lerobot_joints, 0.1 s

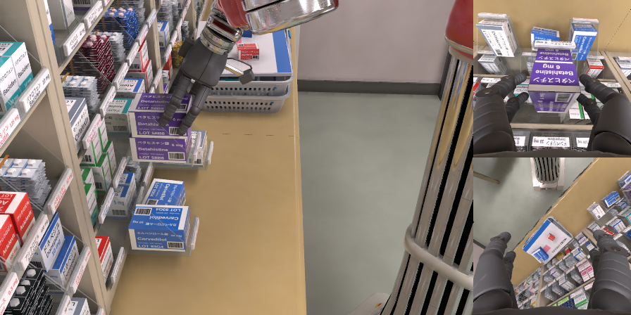R joints 104 -2 -68 59 92 -115 -26, 516 50 642, 0 0 -100, 0 100 0, 126, tips 18 -74 147, 18 74 147, -18 74 147, -18 -74 147. L joints 23 89 -49 124 42 -68 6, 386 517 288, 34 35 -87, -72 69 -1, 84, tips 18 50 146, 18 -50 146, -18 -50 147, -18 50 147. Torso joints 703. Camera -354 1009 806, 62 -53 -58, -66 -76 -1
{"right_j1.pos": 104.0, "right_j2.pos": -1.9, "right_j3.pos": -68.0, "right_j4.pos": 59.3, "right_j5.pos": 91.7, "right_j6.pos": -115.4, "right_j7.pos": -25.7, "right_grip.pos": 100, "right_thumb_x.pos": 18.4, "right_thumb_y.pos": -73.8, "right_thumb_z.pos": 146.7, "right_index_x.pos": 18.4, "right_index_y.pos": 73.6, "right_index_z.pos": 146.7, "right_middle_x.pos": -18.4, "right_middle_y.pos": 73.6, "right_middle_z.pos": 146.7, "right_ring_x.pos": -18.4, "right_ring_y.pos": -73.7, "right_ring_z.pos": 146.7, "left_j1.pos": 22.5, "left_j2.pos": 89.4, "left_j3.pos": -49.4, "left_j4.pos": 124.2, "left_j5.pos": 42.2, "left_j6.pos": -67.9, "left_j7.pos": 5.9, "left_grip.pos": 67, "left_thumb_x.pos": 18.4, "left_thumb_y.pos": 50.3, "left_thumb_z.pos": 146.5, "left_index_x.pos": 18.4, "left_index_y.pos": -49.8, "left_index_z.pos": 146.4, "left_middle_x.pos": -18.4, "left_middle_y.pos": -49.5, "left_middle_z.pos": 146.5, "left_ring_x.pos": -18.4, "left_ring_y.pos": 50.4, "left_ring_z.pos": 146.7, "t1.pos": 703.1}

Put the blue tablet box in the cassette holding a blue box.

{"right_j1.pos": 104.0, "right_j2.pos": -1.9, "right_j3.pos": -68.0, "right_j4.pos": 59.4, "right_j5.pos": 91.7, "right_j6.pos": -115.4, "right_j7.pos": -25.7, "right_grip.pos": 100, "right_thumb_x.pos": 18.4, "right_thumb_y.pos": -73.8, "right_thumb_z.pos": 146.7, "right_index_x.pos": 18.4, "right_index_y.pos": 73.6, "right_index_z.pos": 146.7, "right_middle_x.pos": -18.4, "right_middle_y.pos": 73.6, "right_middle_z.pos": 146.7, "right_ring_x.pos": -18.4, "right_ring_y.pos": -73.6, "right_ring_z.pos": 146.7, "left_j1.pos": 22.6, "left_j2.pos": 89.8, "left_j3.pos": -49.3, "left_j4.pos": 124.7, "left_j5.pos": 42.5, "left_j6.pos": -68.0, "left_j7.pos": 6.0, "left_grip.pos": 66, "left_thumb_x.pos": 18.4, "left_thumb_y.pos": 49.9, "left_thumb_z.pos": 146.5, "left_index_x.pos": 18.4, "left_index_y.pos": -50.3, "left_index_z.pos": 146.4, "left_middle_x.pos": -18.4, "left_middle_y.pos": -49.6, "left_middle_z.pos": 146.5, "left_ring_x.pos": -18.4, "left_ring_y.pos": 51.1, "left_ring_z.pos": 146.6, "t1.pos": 703.1}
